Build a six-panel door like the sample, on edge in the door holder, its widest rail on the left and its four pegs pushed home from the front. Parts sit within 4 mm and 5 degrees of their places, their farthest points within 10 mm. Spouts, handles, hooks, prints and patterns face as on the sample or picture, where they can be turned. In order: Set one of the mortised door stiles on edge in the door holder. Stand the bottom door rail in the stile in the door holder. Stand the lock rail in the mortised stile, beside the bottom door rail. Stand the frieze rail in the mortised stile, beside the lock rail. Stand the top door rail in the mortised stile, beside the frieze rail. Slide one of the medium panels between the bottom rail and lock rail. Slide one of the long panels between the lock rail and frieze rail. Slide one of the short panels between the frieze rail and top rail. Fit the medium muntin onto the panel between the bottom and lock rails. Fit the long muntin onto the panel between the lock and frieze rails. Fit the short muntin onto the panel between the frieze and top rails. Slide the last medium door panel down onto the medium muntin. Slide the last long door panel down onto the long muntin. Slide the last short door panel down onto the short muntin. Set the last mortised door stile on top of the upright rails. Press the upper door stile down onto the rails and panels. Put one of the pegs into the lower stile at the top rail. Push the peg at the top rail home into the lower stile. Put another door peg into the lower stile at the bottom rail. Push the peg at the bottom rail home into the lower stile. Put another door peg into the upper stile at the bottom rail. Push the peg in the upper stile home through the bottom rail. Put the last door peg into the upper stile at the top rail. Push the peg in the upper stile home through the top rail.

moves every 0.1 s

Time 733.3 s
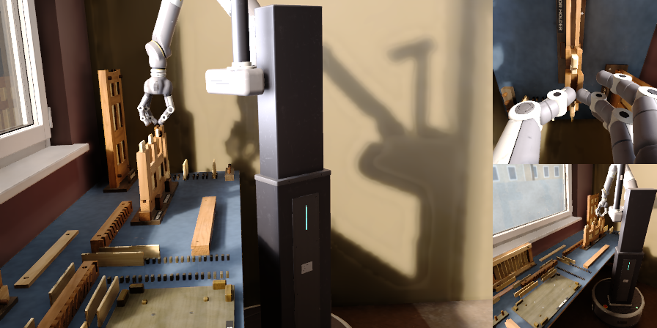C512 R411550749492600500400492499000t500489675i530540678m500511677r470540678e461402712

R500501500
R500506500
R500511500500500501500
R500515500
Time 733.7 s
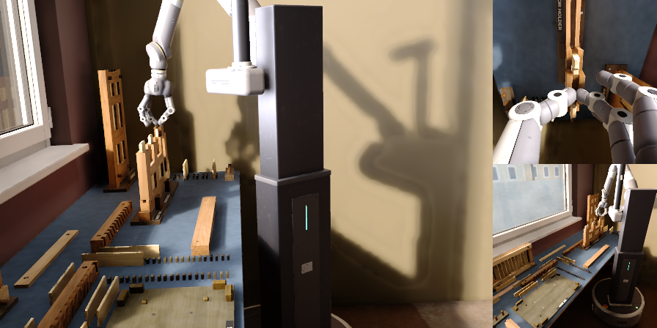C512 R411551749492600500400492499000t500491674i530540678m500510677r470540678e461402712

R500521500
R499527500t500496503
R499532499t500493505
R500538499
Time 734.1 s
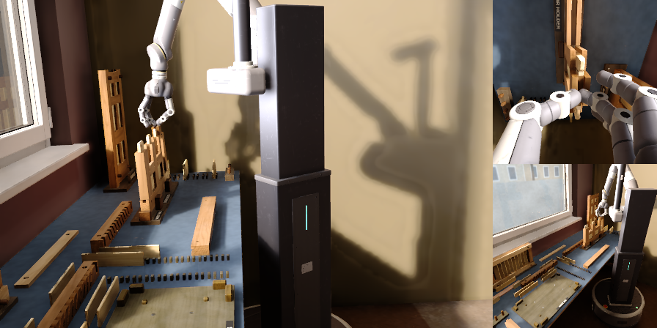C512 R410553749490599501401490499000t500498668i530540678m500514676r470540678e460403714

R497502502500500499500t500494505
Rm500494500
Rt500497502
hold
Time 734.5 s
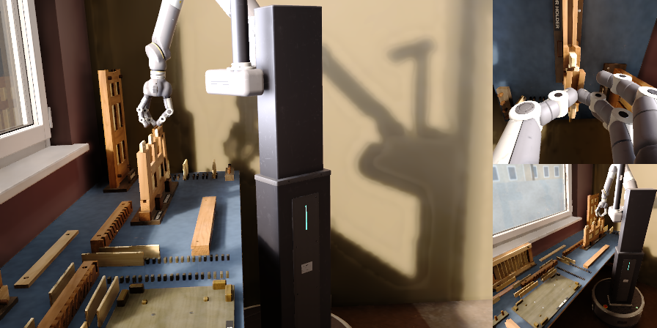C512 R410552750491600501400491499000t500492673i530540678m500511677r470540678e461403713

hold
hold
hold
Rm500498499
